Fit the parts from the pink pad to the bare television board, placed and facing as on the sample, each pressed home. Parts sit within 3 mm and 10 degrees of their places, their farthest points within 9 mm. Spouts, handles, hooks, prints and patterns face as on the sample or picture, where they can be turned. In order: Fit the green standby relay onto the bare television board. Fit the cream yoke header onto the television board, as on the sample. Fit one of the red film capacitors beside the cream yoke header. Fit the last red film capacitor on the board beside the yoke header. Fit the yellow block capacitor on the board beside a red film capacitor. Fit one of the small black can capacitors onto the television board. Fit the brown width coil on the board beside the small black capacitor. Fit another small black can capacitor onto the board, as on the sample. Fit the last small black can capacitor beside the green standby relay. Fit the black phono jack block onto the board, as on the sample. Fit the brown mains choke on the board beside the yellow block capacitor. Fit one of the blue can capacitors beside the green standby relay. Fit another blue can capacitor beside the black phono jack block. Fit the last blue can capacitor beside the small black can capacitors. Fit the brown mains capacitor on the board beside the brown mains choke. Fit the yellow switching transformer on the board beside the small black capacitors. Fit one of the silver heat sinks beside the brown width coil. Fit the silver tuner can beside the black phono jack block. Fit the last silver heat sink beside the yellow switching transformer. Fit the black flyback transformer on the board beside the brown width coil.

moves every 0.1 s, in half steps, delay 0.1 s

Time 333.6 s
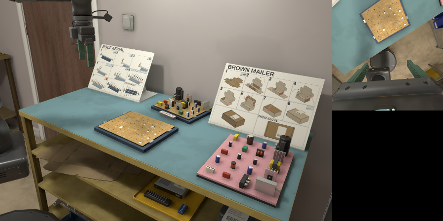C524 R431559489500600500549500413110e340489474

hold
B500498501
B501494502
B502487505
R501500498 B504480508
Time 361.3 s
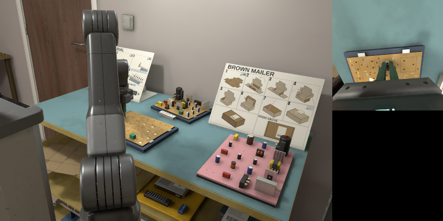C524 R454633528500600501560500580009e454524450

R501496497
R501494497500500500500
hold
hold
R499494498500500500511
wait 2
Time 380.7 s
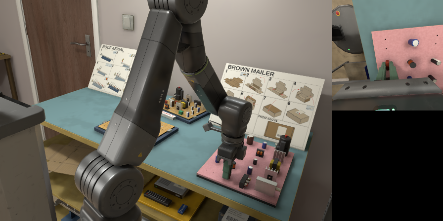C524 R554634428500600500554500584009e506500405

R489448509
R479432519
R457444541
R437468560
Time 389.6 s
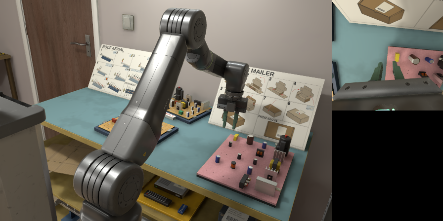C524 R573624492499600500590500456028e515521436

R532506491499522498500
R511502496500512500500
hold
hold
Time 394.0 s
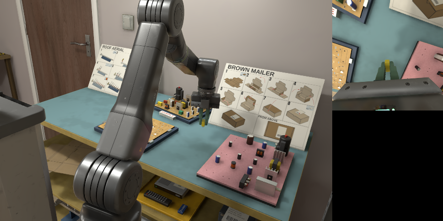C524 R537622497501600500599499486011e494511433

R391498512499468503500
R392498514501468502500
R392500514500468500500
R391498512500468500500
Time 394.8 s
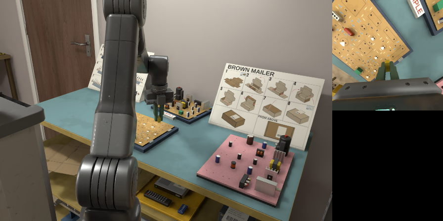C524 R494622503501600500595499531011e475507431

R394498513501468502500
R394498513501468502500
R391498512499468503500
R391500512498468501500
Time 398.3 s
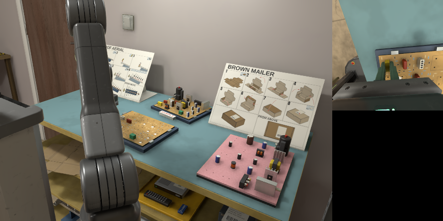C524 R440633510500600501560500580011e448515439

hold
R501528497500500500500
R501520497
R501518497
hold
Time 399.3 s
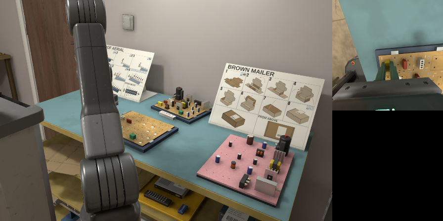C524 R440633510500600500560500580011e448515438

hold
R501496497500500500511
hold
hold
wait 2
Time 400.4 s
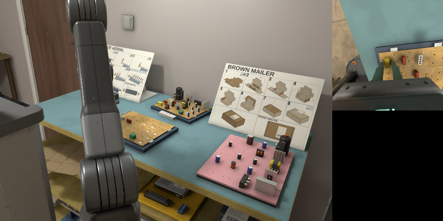C524 R442630508500600500563500577022e449513437

R580460447500534500507
R592478440500536500500
R597494439500538500500
R598498441500538500500
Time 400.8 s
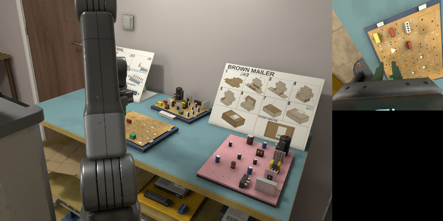C524 R459623497500600500581500559023e457505427

R599498443500538500500
R600498444499536498500
R601500446499536498500
R602500448500538500500
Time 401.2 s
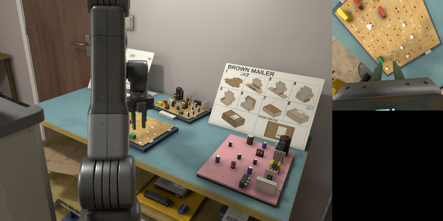C524 R483623484500600500595500532029e469500419

R604498451500538500500
R605498453499538498500
R606500455499536498500
R607500457499536498500
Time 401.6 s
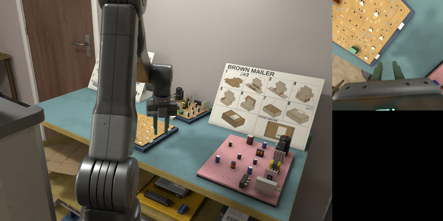C524 R502623475500600500600500507029e476498416

R606498459499538498500
R607498461499538498500
R609498464500538500500
R608500467500536500500
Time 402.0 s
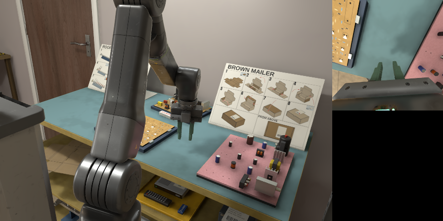C524 R528623466499600500597501476029e488499414

R609500469499536498500
R610500471499538498500
R609502473501538497500
R608506474501536497500
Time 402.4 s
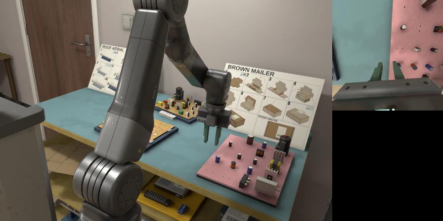C524 R552624460500600500587500451029e500502415

R601510478499536498500
R587514482500538500500
R563512489500532500500
R535508493499522498500
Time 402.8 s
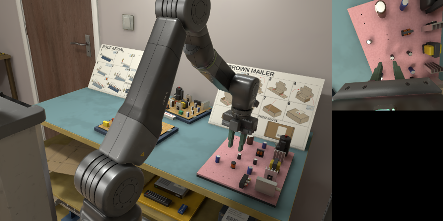C524 R569626456499600500573501431029e510507416

R512502497499512498500
R502500499
hold
hold
hold
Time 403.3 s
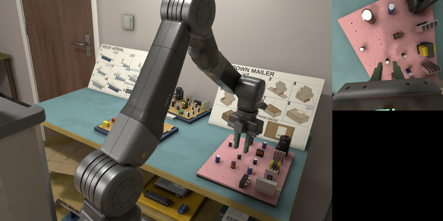C524 R572627456500600500567500426029e513508417

hold
R496498500
hold
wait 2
R499508498
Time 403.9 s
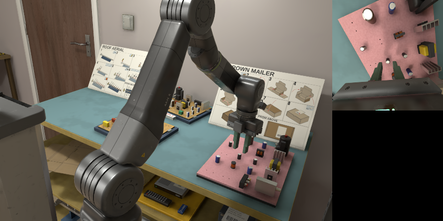C524 R572627456500600500567500426029e513508417

R499520498
R499532498
R499536498
R499528498
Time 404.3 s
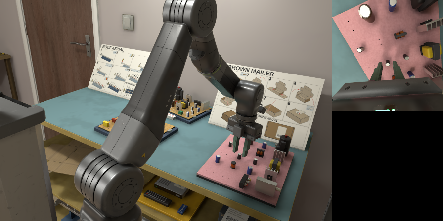C524 R572632456500600499567500426029e514510419

R499514498
R497504499
hold
R497498499502500499493
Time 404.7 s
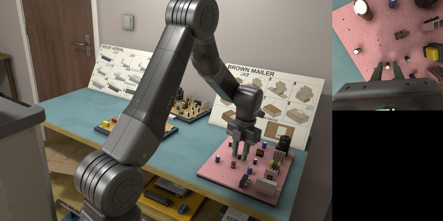C524 R572635456500600500567500426029e516512421

R499498498
hold
hold
R498500501500500500493
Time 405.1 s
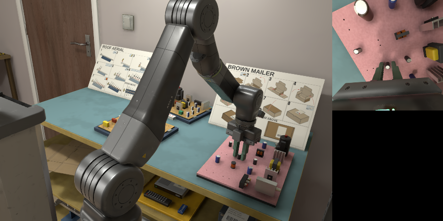C524 R572635456500600500567500426022e516511420

hold
R499498498500500500494
hold
R499498498500500500496
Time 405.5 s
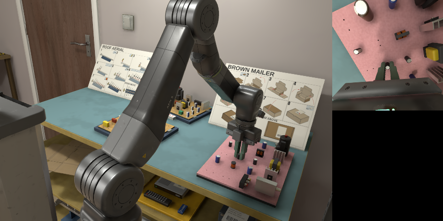C524 R572635456500600500567500426012e516511420

hold
R497500499500500500496
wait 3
R499486498
R497472499
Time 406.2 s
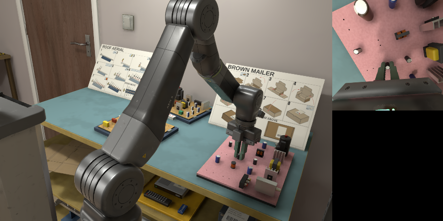C524 R572634456500600500567500426012e516511420

R490448506500494500500
R477434516500484500500
R454444532500474500500
R433468544500468500500
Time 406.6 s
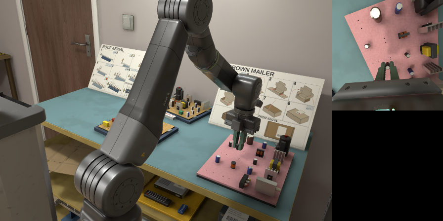C524 R569624458500600500573500432012e511507417

R420486553500464500500
R413496557500462500500
R411498558500462500500
R413498557500462500500
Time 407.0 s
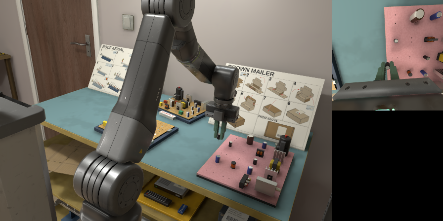C524 R549622472501600500590499456012e499504420

R413498557501462502500
R413500557501464502500
R413500557501464502500
R413500557500462500500
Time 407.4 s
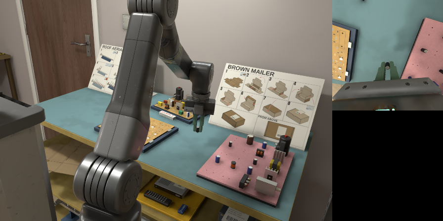C524 R531622484500600500598500483012e491505425

R413498557500462500500
R415498556501464502500
R415498556501464502500
R416498558501462502500
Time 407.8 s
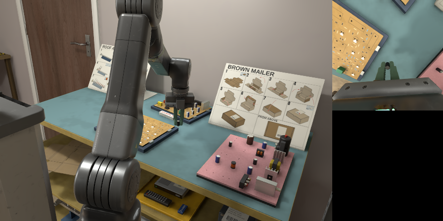C524 R515622495500600499600500507012e484506428

R413500557503462501500
R415500556503464501500
R415504556500464500500
R418508554500462500500
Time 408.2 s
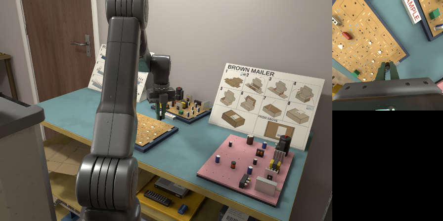C524 R497622508500600500594500534012e476509434

R430512547501462502500
R446512534501466502500
R468510521501474502500
R484506509500482500500
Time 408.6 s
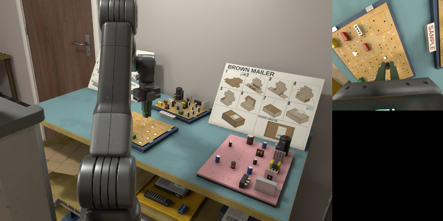C524 R483625517500600500582500557012e469514441

R497500502
hold
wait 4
R502498496
hold
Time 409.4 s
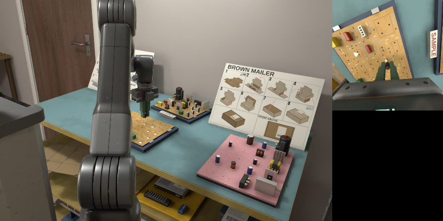C524 R482625518500600500579500561012e468515442

hold
hold
R501504497
R501512497
R501520497
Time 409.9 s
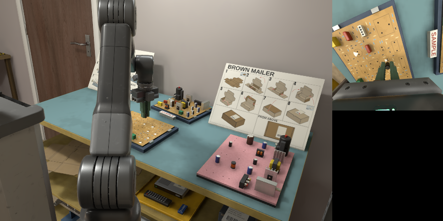C524 R482626518500600500579500561012e468515443

R501524497
R501520497
R501514497
R501510497
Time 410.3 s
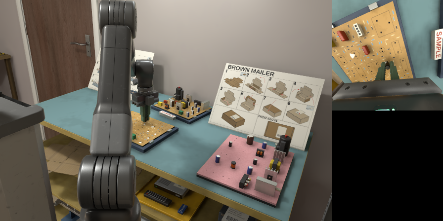C524 R482631518500600500579500561012e468517445

R501510497
R501514497
R501522497
R501532497
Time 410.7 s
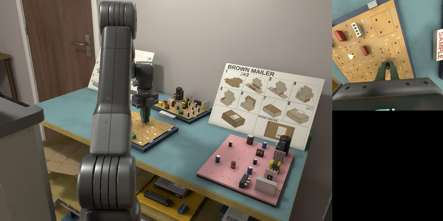C524 R482632518500600500579500561012e468517445

R501538497500500500500
R501536497
hold
R501528497
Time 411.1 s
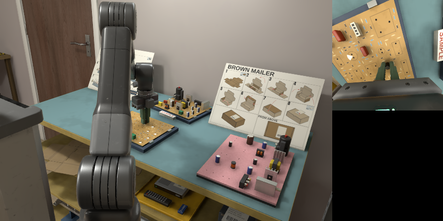C524 R482633518500600501579499562012e468518446

R501520497
R501518497
hold
hold
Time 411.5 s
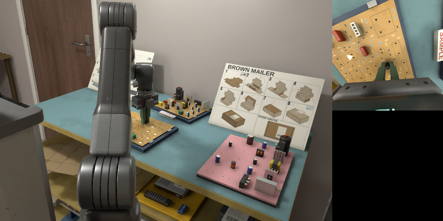C524 R482633518500600501579499562012e468518446

R501508497
R501498497
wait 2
R501496497500500500512
hold
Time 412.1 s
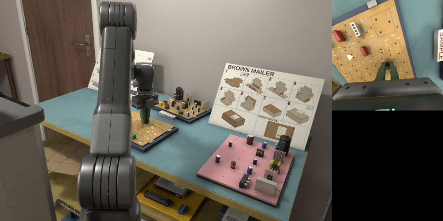C524 R482633518500600500579500562012e468518446

hold
hold
R501496497
R501486497
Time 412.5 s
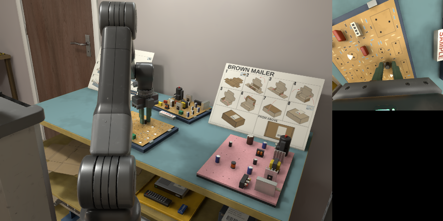C524 R482632518500600500579500562024e468517445

R504472495500502500500
R516458484500508500500
R532452468500516500509
R555466447500524500500
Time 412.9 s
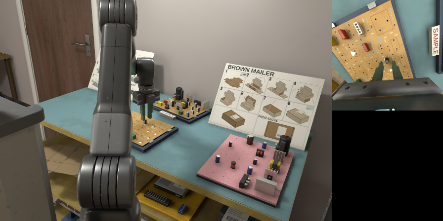C524 R484626516500600500581500558024e469515442

R571486431500530500500
R580498423500534500500
R583498419500534500500
R583498419500534500500
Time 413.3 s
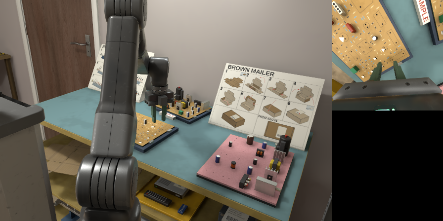C524 R499623502500600500592500539033e475508434

R583498419500534500500
R583500419500534500500
R583498419499534498500
R581498420499534498500
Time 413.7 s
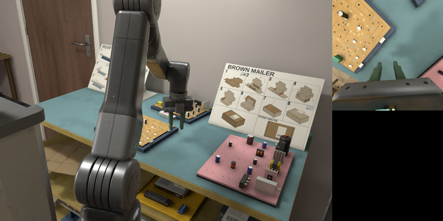C524 R519623483500600500599500511033e485503423

R582498422499534498500
R584500421500534500500
R584500421500534500500
R581498420499534498500
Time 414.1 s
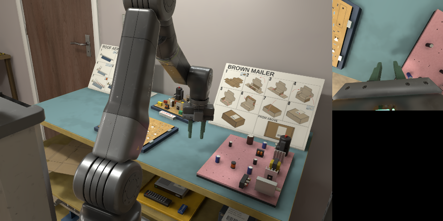C524 R535623469500600501599500489033e491501417

R580500423499532498500
R582504422499532498500
R580508423500534500500
R569512432500534500500
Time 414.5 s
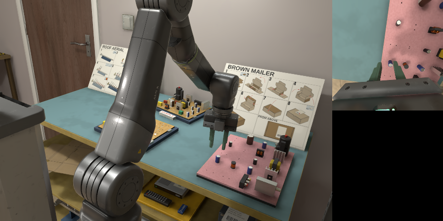C524 R555624450500600501593500462033e501501410

R556514445499532498500
R535510465499522498500
R517506481499514498500
hold
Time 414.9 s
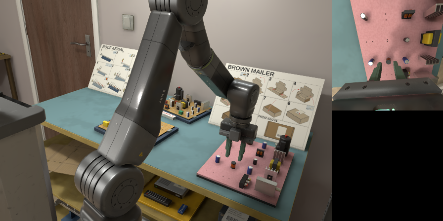C524 R563626442500600501585500447033e506502409

R499500498
R498498501500500500500
hold
R499500498
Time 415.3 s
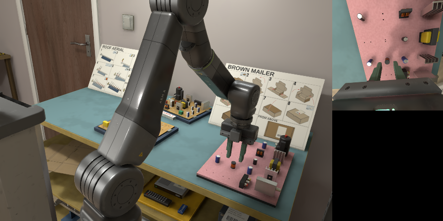C524 R563627442500600500584500446033e507502409

R499510498
R497520499
R498530501
R498534501
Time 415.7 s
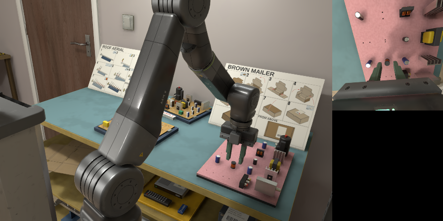C524 R563630442500600500584500446033e508503410

R499528498
R499516498
hold
hold
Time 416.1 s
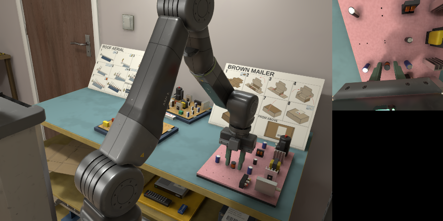C524 R563635442500600500584500446033e511505413

R497498499500500500493
hold
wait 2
R499498498500500500493
hold
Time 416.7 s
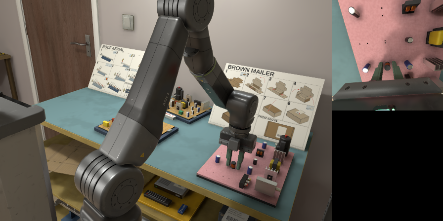C524 R563635442500600500584500446019e511506413

R499498498500500500493
hold
R499500498500500500494
hold
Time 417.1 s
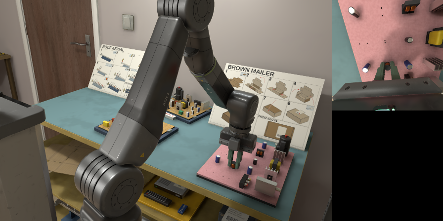C524 R563635442500600500584500446015e511506413

R499500498500500500494
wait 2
R497486499
R497470502500498500500
R487444510500492500500
R474430522500484500500
